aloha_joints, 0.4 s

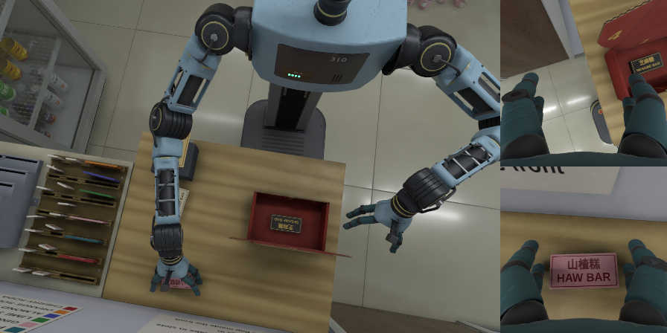R joints 40 30 -32 64 35 -52 102, 687 -312 877, 63 3 -78, 4 -100 0, 112, tips 19 -66 131, 19 66 131, -19 66 131, -19 -66 131. L joints 44 64 -45 127 63 -79 124, 472 208 1021, 41 -18 -89, -35 -94 3, 112, tips 19 66 131, 19 -66 131, -19 -66 131, -19 66 132. Torso joints 757. Base. Camera 531 -107 1919, -21 -3 -98, -12 99 0
[0.770, 1.117, -0.789, 2.222, 1.092, -1.382, 2.165, 1.00, 0.019, 0.066, 0.131, 0.019, -0.066, 0.131, -0.019, -0.066, 0.131, -0.019, 0.066, 0.132, 0.690, 0.521, -0.566, 1.112, 0.603, -0.900, 1.773, 1.00, 0.019, -0.066, 0.131, 0.019, 0.066, 0.131, -0.019, 0.066, 0.131, -0.019, -0.066, 0.131, 0.757, 0.000, 0.000, 0.000]

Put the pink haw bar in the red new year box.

[0.770, 1.117, -0.789, 2.222, 1.092, -1.382, 2.165, 1.00, 0.019, 0.066, 0.131, 0.019, -0.065, 0.132, -0.019, -0.065, 0.132, -0.019, 0.066, 0.132, 0.689, 0.522, -0.566, 1.113, 0.602, -0.901, 1.776, 0.82, 0.019, -0.053, 0.134, 0.019, 0.048, 0.135, -0.019, 0.047, 0.135, -0.019, -0.047, 0.135, 0.757, 0.000, 0.000, 0.000]
